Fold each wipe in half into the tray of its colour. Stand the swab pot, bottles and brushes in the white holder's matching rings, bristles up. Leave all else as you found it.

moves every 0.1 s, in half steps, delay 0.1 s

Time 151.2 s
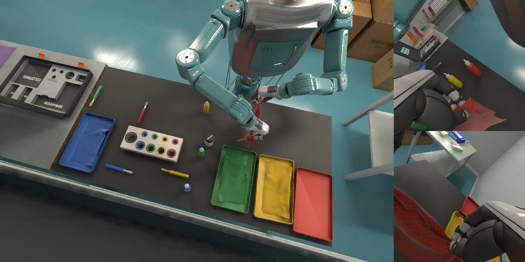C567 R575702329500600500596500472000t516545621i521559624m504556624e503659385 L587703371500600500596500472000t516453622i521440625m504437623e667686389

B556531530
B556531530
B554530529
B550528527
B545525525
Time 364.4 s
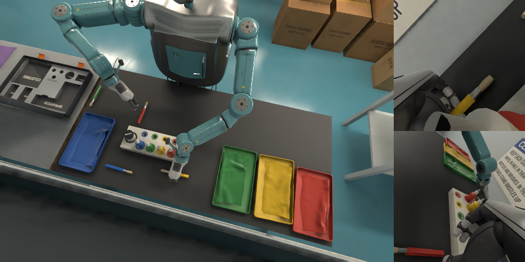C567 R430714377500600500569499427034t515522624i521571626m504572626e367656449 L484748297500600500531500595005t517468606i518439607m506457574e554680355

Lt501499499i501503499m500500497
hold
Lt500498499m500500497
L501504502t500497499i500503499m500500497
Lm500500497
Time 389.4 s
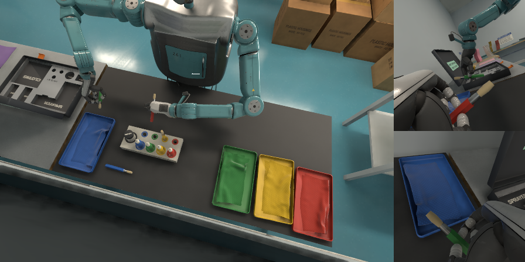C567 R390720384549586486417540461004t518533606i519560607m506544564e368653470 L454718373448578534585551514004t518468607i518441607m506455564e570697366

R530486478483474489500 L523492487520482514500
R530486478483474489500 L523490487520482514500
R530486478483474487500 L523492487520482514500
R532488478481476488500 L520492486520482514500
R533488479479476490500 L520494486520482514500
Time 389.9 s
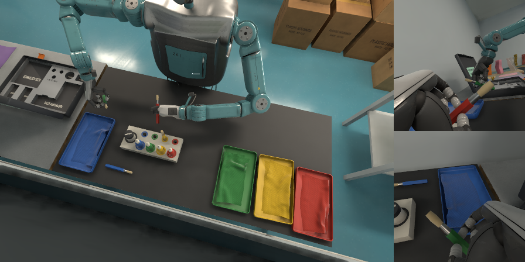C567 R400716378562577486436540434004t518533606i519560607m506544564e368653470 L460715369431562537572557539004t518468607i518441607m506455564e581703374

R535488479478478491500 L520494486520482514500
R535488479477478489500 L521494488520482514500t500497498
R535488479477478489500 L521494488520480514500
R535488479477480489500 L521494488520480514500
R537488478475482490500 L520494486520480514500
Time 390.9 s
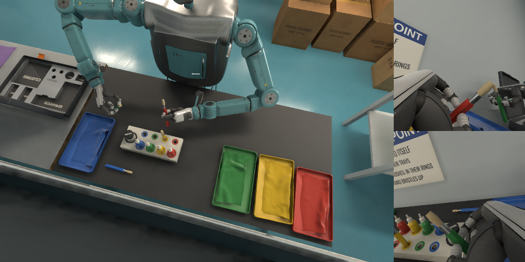C567 R419710366579558478466511407004t518533606i519560607m506544564e367656465 L470710361409531525539550578004t518467607i518441607m506455564e592704383

R540494477471498489500 L518498485519482510500e512504515
R539494477472502489500e501534480 L516498486519482510500e505500509
R541494479474504486500e504544482 L516496486517480511500e505508515
R543496478473508484500e507550478 L516498486519480510500
R544496475475512484500 L515498484519480512500
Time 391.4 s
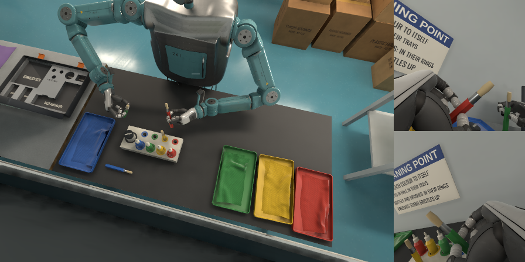C567 R430707360584541465466491407004t518533606i519560607m506544564e367663459 L474709357403519513519538590004t518467607i518441607m506455564e595705386

R544496475479514482500 L517498481519478512500
R543500478482518479500 L516498479519478510500i500502500
R541502479484520478500 L513498478519478510500
R541504479488522479500 L513500476519478510500
R540504477492524477500 L512502474519478510500
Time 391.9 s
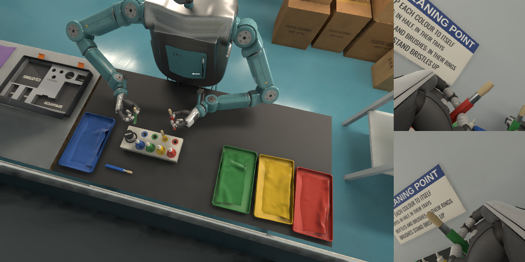C567 R442706352582517445447483417004t518533606i519560607m506544564e372679448 L479708350400507494495521598004t518467606i518441608m506455564e595708391

R542504474496524478500 L511502471519478510500t500496498i500504499
R544508473498524477500 L509504467519478510500
R545512471501522480500 L505508462518478508500
R546516468505520483500e548554451 L501510457515478505500
R540520468506516487500e545542454 L496512459510482503500
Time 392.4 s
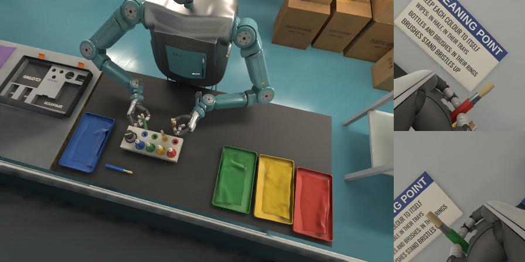C567 R452707345571503430430492429004t518533606i519560607m506544564e380692440 L481709341403501477477505597004t517467606i518441608m506455564e591711392

R531524469505510492500 L491518465504488501500
R520526480503506497500 L494522477502494499500
R510530492502502499500 L497526491
R502528499 L500524500
R498520501 L501520502
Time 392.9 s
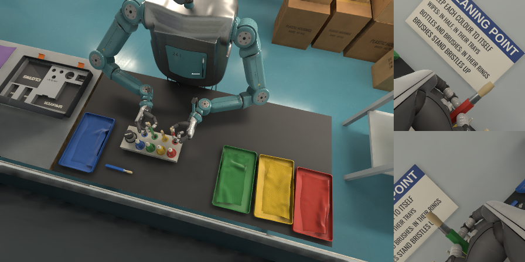C567 R458714340566502425425498434004t518533606i519560607m506544564e389701432 L480714334405502470470502595004t517467606i518441608m506455564e586714392

R500512500 L500512500
hold
hold
hold
R500502500502500499500 L500500500503500503500
R500504500501500497500 L500502500507500506500
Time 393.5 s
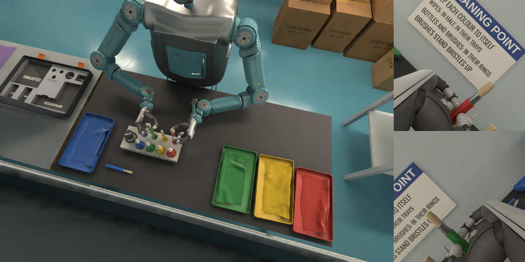C567 R458717340567502425425499433004t518533606i519560607m506544564e390702433 L480717335405502470470502595004t517467606i518441608m506455564e585715393

R500506500 L500506500507500506500
R500510500 L500510500
R500512500 L500510500
R500512500 L500510500
R500510500 L500512500
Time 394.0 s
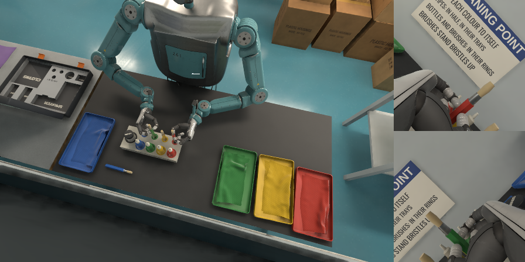C567 R458719340567501425425500433004t518533606i519560607m506544564e391702433 L480718334405500470470497595004t517467606i518441608m506455564e585715394

R500512500 L500514500
R498512501 L500510500
R498510501 L500510500
R500510500 L500510500
R500510500 L500510500
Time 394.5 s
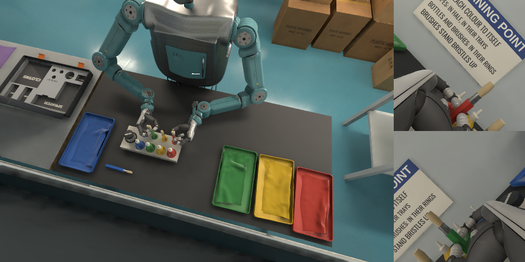C567 R458722340567501425425499433004t518533606i519560607m506544564e391703433 L480721334405500470470497595004t517467606i518441608m506455564e584716395

R500506500 L500506500
hold
hold
R500508500 L500508500
R500514500 L500514500
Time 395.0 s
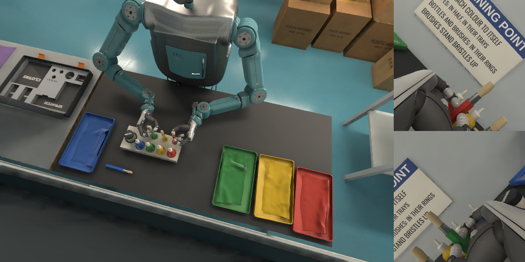C567 R458723340567501425425500433004t518533606i519560607m506544564e392704433 L480723334405500470470497595004t517467606i518441608m506455564e584716396

R500514500 L500516500
R500512500 L500514500
R500510500 L500512500
R500508500 L500510500
hold
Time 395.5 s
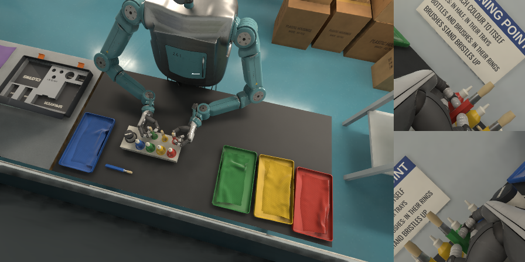C567 R458726340567501425425500433004t518533606i519560607m506544564e393705434 L480727334405500470470497595004t517467606i518441608m506455564e583717397

Rt500502500 Lt501497499i501503499
R500500500t500501500i500499500 Lt500499500i500501500
Rt500499500i500501500 L500500500t500501500i500499500
Ri500502500 Lt500501500
Rt500498500 Lt500502500i500498500
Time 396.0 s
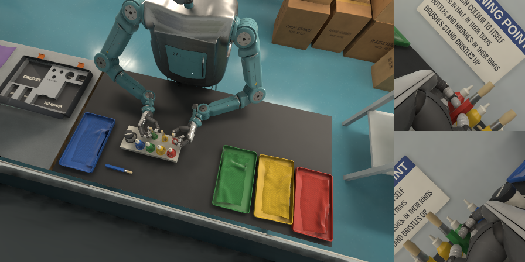C567 R458727340567501425425500433005t518532606i518561608m506544564e393705434 L480727334405500470470497595005t517468607i518440608m506455564e583717397

Rt500497501i500502500 Lt500503501i500498500
Rt499494500i499506500m500500502 Lt499506501i499493500m500500502
Rt499492500i498509500m500499505 Lt499509499i498489499m500501505
Rm500500506 Lt500506499m500500506
Rm500500506 Lt500503499m500500506
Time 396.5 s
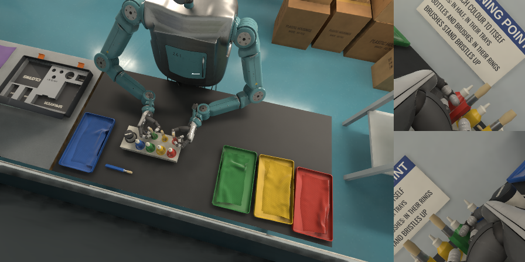C567 R458727340567501425425500433017t517525607i517569608m506544568e393705434 L480727334405500470470497595017t517476607i517431608m506456568e583717397

Rm500500505 Li500499500m500500505
hold
hold
Rm500500501 Lm500500501
hold
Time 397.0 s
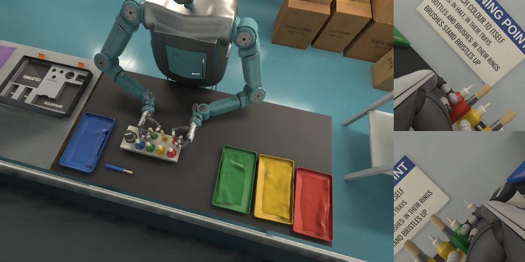C567 R458727340567501425425500433020t517523607i517571608m506544574e393705434 L480727334405500470470497595020t517477607i517429607m506456574e583717397

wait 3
R496500506 L503500501
R490498512 L508500504
R483498519 L512498504
R479496523 L517498505
R472492527e471478521 L522498507
R464484530499498503500 L524498508
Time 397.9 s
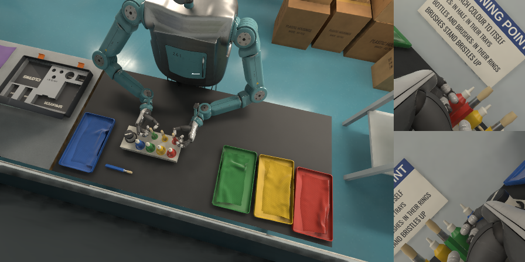C567 R454726344567501425425500433020t517523607i517571608m506544574e389702438 L483727335405500470470497595020t517477607i517429607m506456574e587716398

R455474527496496508500 L529496509500502500500
R446466522496494512500 L531494510500504500500
R443462512494492519500 L534490511498504501500
R442462504494488524500 L535490513498506501500
R447468496493484528500 L533488514500506500500e540474498
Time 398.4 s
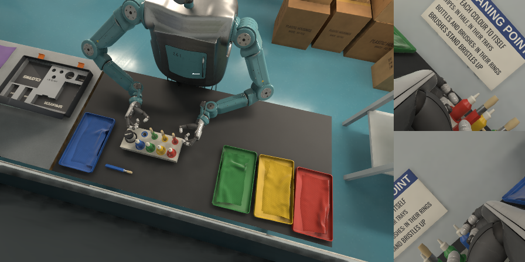C567 R442719350569506428429491431020t517523607i517571608m506544574e379693444 L490725338404500472472498596020t517477607i517429607m506456574e594713399

R454472489495484527500 L530486512500508500500
R458478485498486529500 L530486512498508501500
R462480484498486529500 L532486512497508499500t500503500i500497500
R465482481500486530500 L530486512499508498500t499508502i499492502
R466484478502486529500t500503500i500497500 L530486512500510500500t498513509i498487510
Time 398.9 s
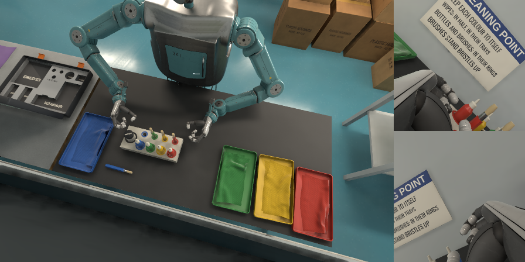C567 R431713347575522437443472422020t517523607i517571608m506544574e372680448 L498722342402500478478499598021t517478607i517428607m506456574e604707400

R468486476502486529500t500502499i500498499 L530486512498510501500t499514515i499484518
R467488474505488530500t500504499i500497499m500500497 L530484512498510501500t500516515i500486514
R471488472507490530500t500499500i500499500m499500500 L530486512500508500500t501518509i501485506
R473490472507490530500t500501500i500498500m500500499 L530486512500508500500t500517502i500488500
R474492469509490531500i500499501m500500502 L528488511498508501500i500490498
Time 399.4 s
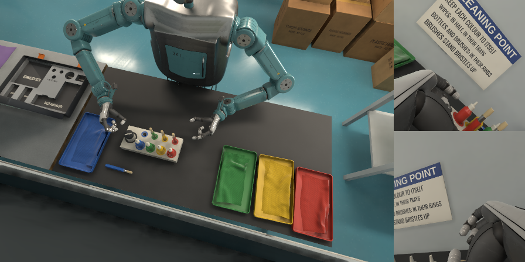C567 R422710341573544447462462416015t517525606i517568607m506544573e370673447 L506718345401500486486499599056t516501624i515404625m506456574e613698400

R475494467511492530500i500499500m500500501 L523488511498508501500
R476498464513494529500t500503499i500497499m500500498e503502480 L520490508500506500500
R478502463513496529500t500501500i500501500m500500501e506512476 L517492506500506500500
R478504463515498529500i500501500m500500501e508510469 L512494504
R479504461515500529500t500499501i500501501 L510494503
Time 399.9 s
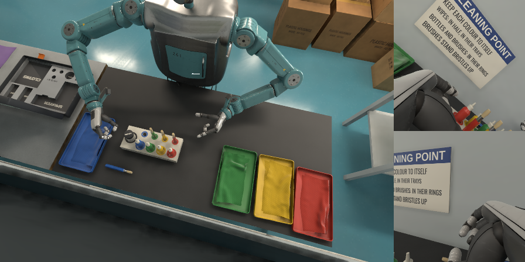C567 R416710333561567458479462410013t517527606i517566607m506544573e370672442 L512715348400500492492500600069t516512623i515398625m506456574e619691401

R484508461515500529500
R487512460517502528500
R489514459518504527500
R491516458518504527500
R494520460518504527500
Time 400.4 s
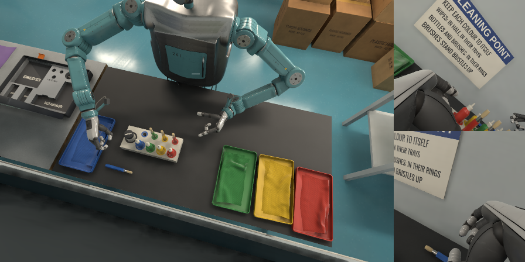C567 R411713323542585469487472405014t517527606i517567608m506543574e374673430 L513714349400500493493500600069t516512623i515399625m506456574e620689401

R498522460518506527500
R502528459518508527500
R504534458518510527500
R508540459518510525500
R513546459517512524500
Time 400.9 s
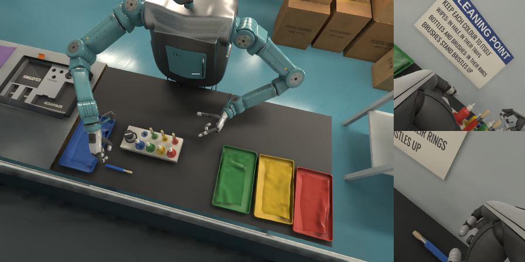C567 R410722311516598485486487402014t517526607i517567608m506543574e385673410 L513714349400500493493500600069t516512623i515399625m506456574e620689401

R516552462516512520500
R517552466514512516500
R518548474512512510500
R517540481508510505500
R512532487505508502500
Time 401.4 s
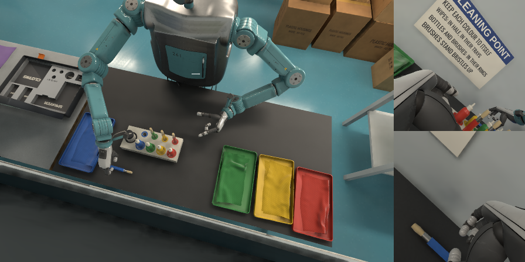C567 R413734304502600497477497403014t517526607i517567608m506543574e398676399 L513714348400500493493500600069t516512623i515399625m506456574e620689401

R509522490503506503500
R505512496
hold
R500500500
hold
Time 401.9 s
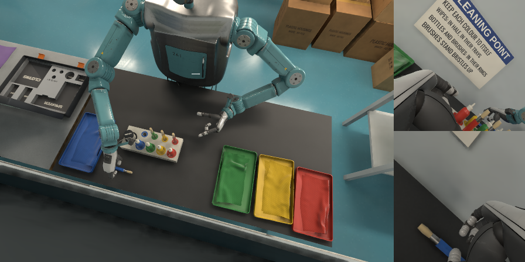C567 R415739302499600500473500404014t517526607i517567608m506543574e403677395 L513714349400500493493500600069t516512623i515399625m506456574e620689401

hold
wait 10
R500504500
R498508501
R498512501
R498516501
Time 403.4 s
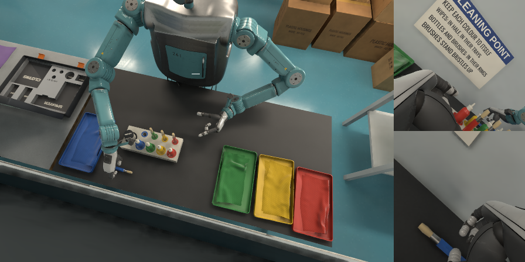C567 R415740302499600500473499404014t517526607i517567608m506543574e404678395 L513714349400500493493500600069t516512623i515399625m506456574e620689401

R500522500
R500526500
R501524502
R500522500e508502497
R500518500
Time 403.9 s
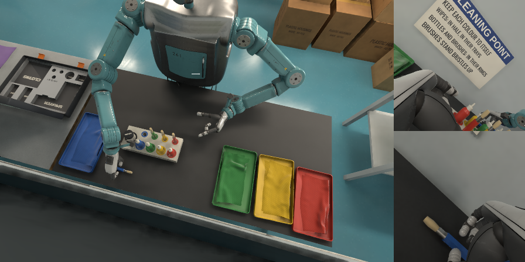C567 R415746302499600500473500404014t517526607i517567608m506543574e406680395 L513714349400500493493500600069t516512623i515399625m506456574e620689401

R500514500
R500512500
R500508500
R500506500502500499500
hold
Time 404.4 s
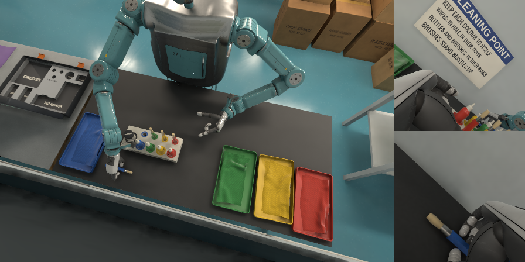C567 R415748302499600499473499404014t517526606i518567607m506543574e407681395 L513714349400500493493500600069t516512623i515399625m506456574e620689401

R501506502
Ri499501501
hold
Rt501501500
Rt501505500i500496501
hold
Ri500495500
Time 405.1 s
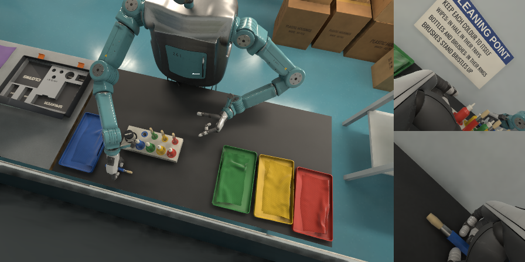C567 R415748302500600500473500404010t518530607i517565608m506543574e407680394 L513714349400500493493500600069t516512623i515399625m506456574e620689401

Rt500502500i501495500
Rt500502500i501495500
Ri501495500
Rt500502500i500495500
Rt500499500i500499500
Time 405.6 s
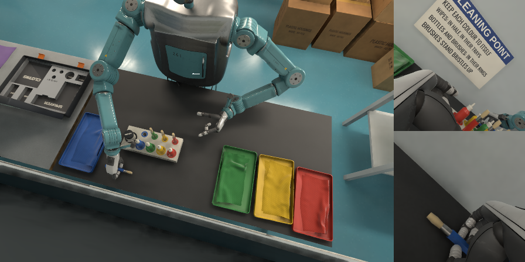C567 R415748302500600500473500404005t518532607i518560608m506543574e407680394 L513714349400500493493500600069t516512623i515399625m506456574e620689401

Rt500502499i500498499m500500497
Rt500502498
Rt500503498i500497499m500500497
Rt500503499m500500497
hold
